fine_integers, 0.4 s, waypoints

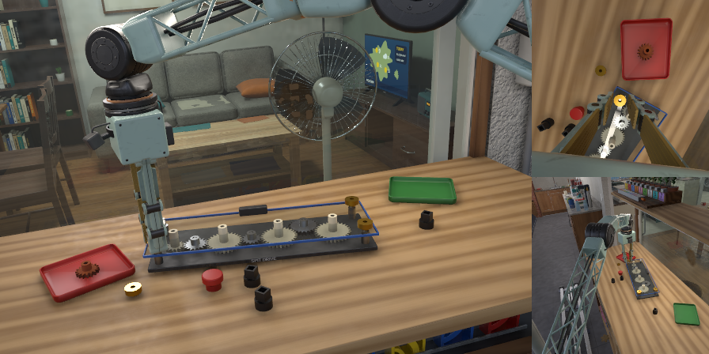R 635 833 73, 0 0 -100, 99 17 0, 37. Base. Camera -226 816 495, 91 -22 -36, -26 -96 -7
63506,83337,7253,-20253,-24006,37,3653,0,0,0

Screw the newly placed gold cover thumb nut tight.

63502,83340,7260,-11218,-29340,43,3658,6,-13,-1
